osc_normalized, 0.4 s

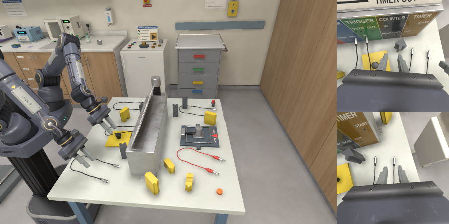R 511 -306 933, 53 -10 -84, -18 -98 0, 28. L 557 -120 962, 53 -11 -84, -21 -98 0, 28. Base. Camera 930 -842 1574, -10 82 -57, 100 9 -4

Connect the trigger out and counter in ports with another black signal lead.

[0.057, -0.016, -0.135, 0.002, 0.001, -0.060, 0.49, 0.000, 0.000, 0.000, 0.000, 0.000, 0.000, 0.49, 0.000, 0.000, 0.000]
